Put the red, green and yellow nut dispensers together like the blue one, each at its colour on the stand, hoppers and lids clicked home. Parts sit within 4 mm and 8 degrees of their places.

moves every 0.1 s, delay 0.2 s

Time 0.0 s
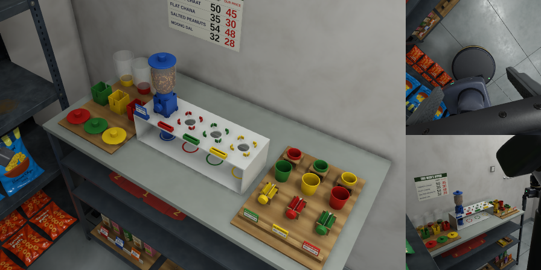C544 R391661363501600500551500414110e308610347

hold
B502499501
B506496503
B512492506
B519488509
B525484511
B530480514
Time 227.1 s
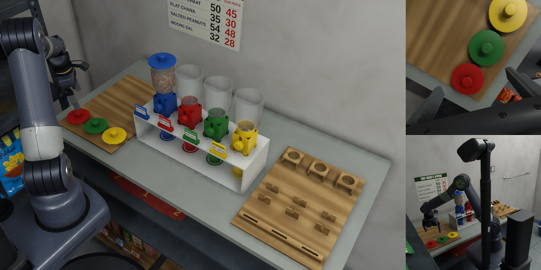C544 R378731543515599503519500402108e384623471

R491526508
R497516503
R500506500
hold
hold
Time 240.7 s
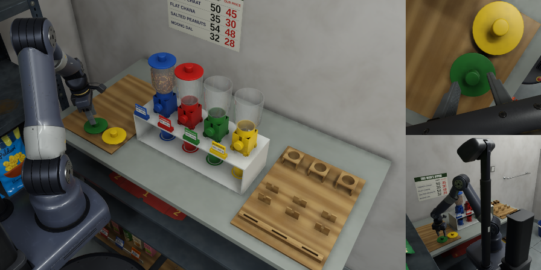C544 R394746533514599502516500401048e390625475

hold
R501499499
R502499499
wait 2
R500500499
R500503500
R501507501
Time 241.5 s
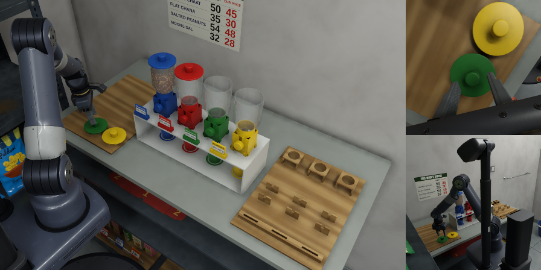C544 R394746533513599502516500401048e390625475

R501512501501500500500
R501515500
R501513499
R501509499
R501505499
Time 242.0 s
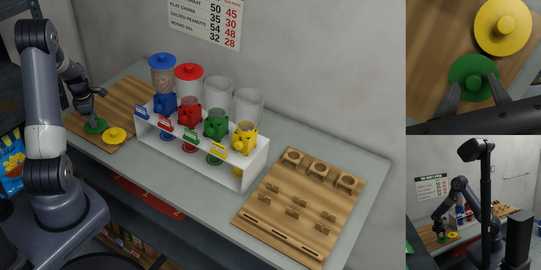C544 R394752534514599503516500401048e390627478

hold
hold
hold
R500499499500500500466
hold
hold
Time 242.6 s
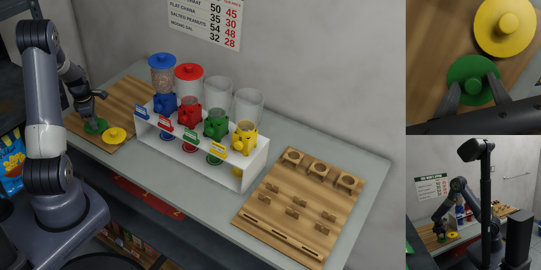C544 R394754534514599503516500401048e390629480

hold
hold
hold
R501495499
R502487499
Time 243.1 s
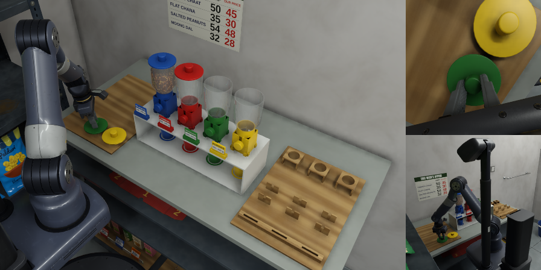C544 R394754534514599503516500401026e390629480

R506476495
R512465489
R518459484
R522456480
R526454479
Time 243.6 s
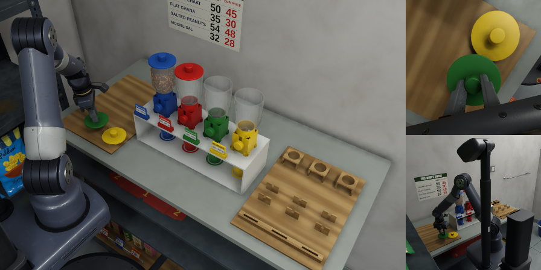C544 R398742531513599503516501401026e391623472

R527454478
R528456478
R529456478
R530457478
R531457478
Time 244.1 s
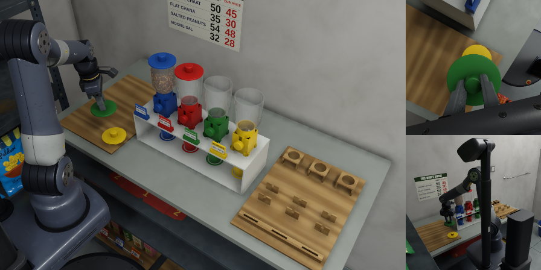C544 R411718520513599503516501401026e395613450

R533458479
R534459480
R535460480
R535462481
R537463482
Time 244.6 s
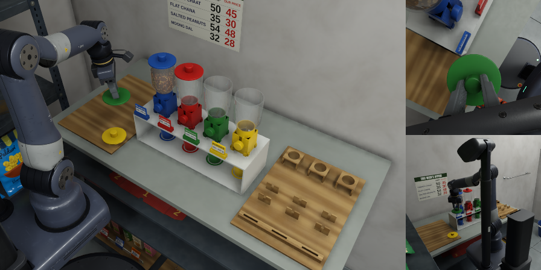C544 R429695508513599503517501401026e395610431

R540463482
R542465483
R544466484
R546469485
R546473487
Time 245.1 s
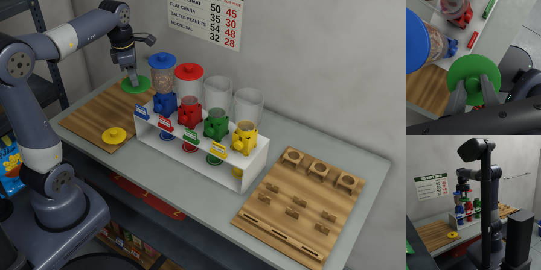C544 R450675498513599503517501401026e394610426

R549475489
R552478491499500500500
R554482493
R555486495
R555492497
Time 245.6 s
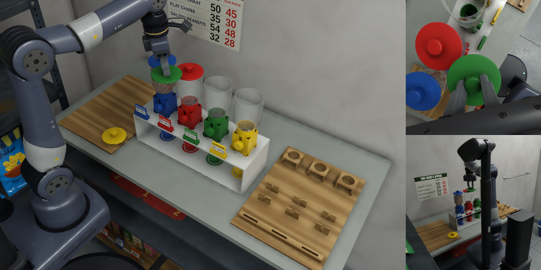C544 R476661492513599502517500401026e403611433

R556497499
R553503502
R545509504
R533514503
R517515501
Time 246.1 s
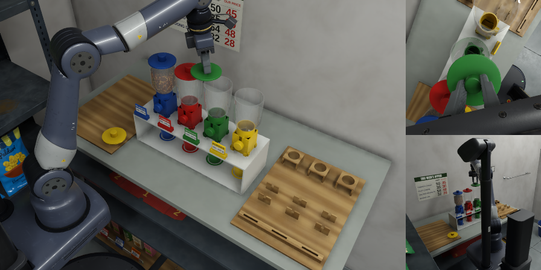C544 R505660491513599502517500401026e425618445

R506511500
R501505500
hold
hold
hold
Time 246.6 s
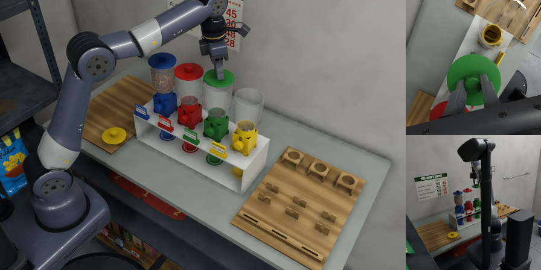C544 R512666492514599502517500401026e433622448

hold
R498500500
hold
hold
R499499499
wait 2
R499502499
R499504499
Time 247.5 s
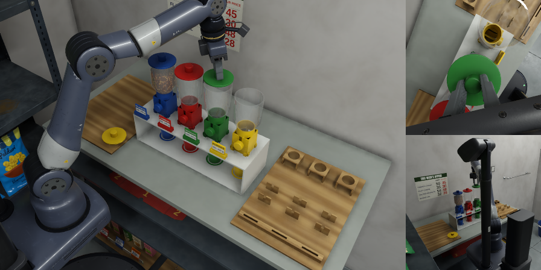C544 R512666492514599502517500401026e432622448

R500505499
R500504499
R499505498
R499505498
R500504499
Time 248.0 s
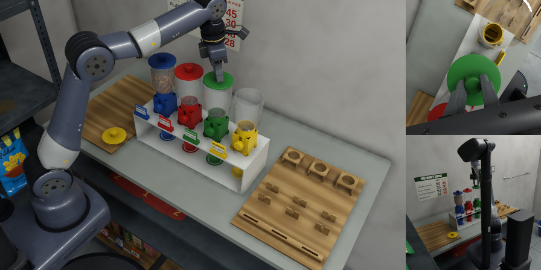C544 R512668492514599502517500401026e432622448

R500504500
R499505499
R499505499
R499506499
R499508499
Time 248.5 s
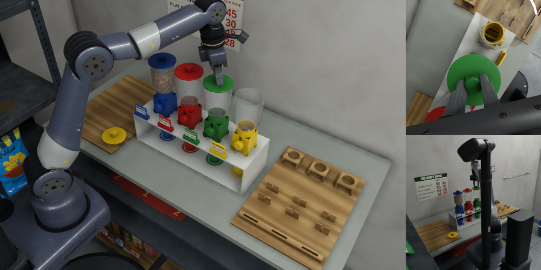C544 R512671492514599503517500401026e432622447

R499510499
R500513499
R500515499
R500517499
R500519500
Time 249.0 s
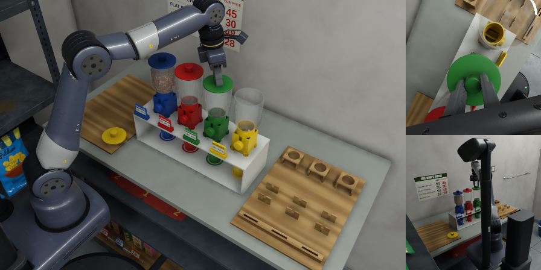C544 R512671492515599503517501401026e431621447

R501500500500500500500
R500500500499500502500
hold
R499500499500500500500
hold
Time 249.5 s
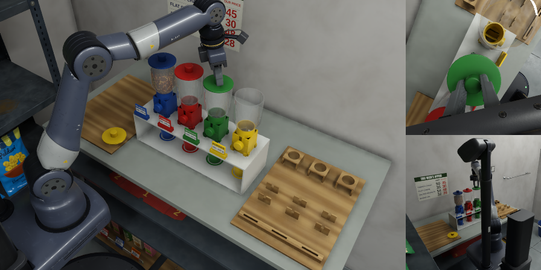C544 R512671492514599503517500401026e431621447

hold
R500500499500500501522
hold
R499500499
hold
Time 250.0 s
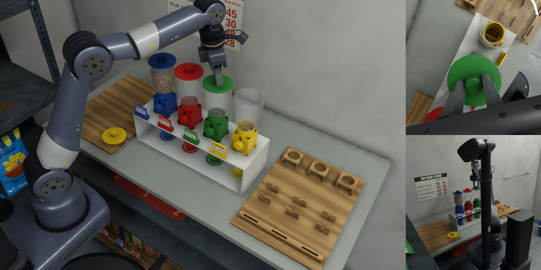C544 R512671492514599503517501401036e431621447

hold
R500495499
R500487499
R495482499
R488480498
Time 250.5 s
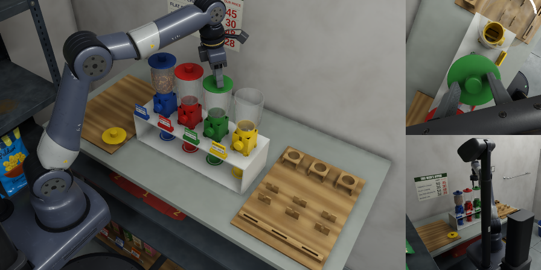C544 R512670492514599503517500401048e431621447

R476483497
R463490497
R454498498500500499500
R449505499
R449512500500500499500
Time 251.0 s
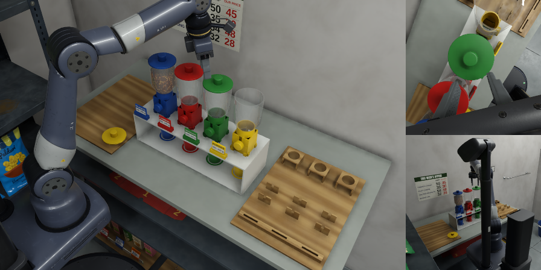C544 R500662491514599503517500401048e424617444

R449516501500500499500
R451519503500500498500
R454522506
R455526508501500499500
R457529508501500499500
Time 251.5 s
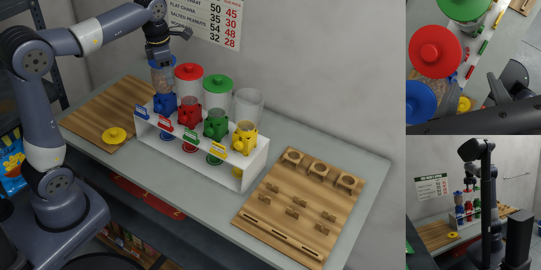C544 R472670493518598503517500401048e403611433

R458531509500500499500
R461532511500500498500
R462534512
R463536513501500499500
R465538514501500499500
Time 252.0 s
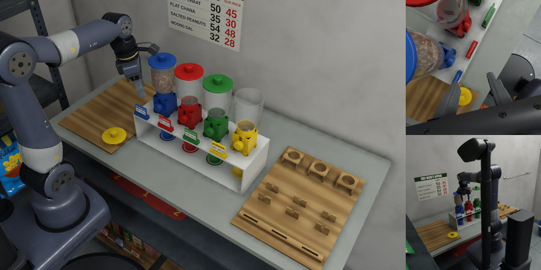C544 R450687499521598503516499401048e394610427

R467539515501500498500
R470538515
R472540515501499499500
R473542516501499499500
R474542516501500499500
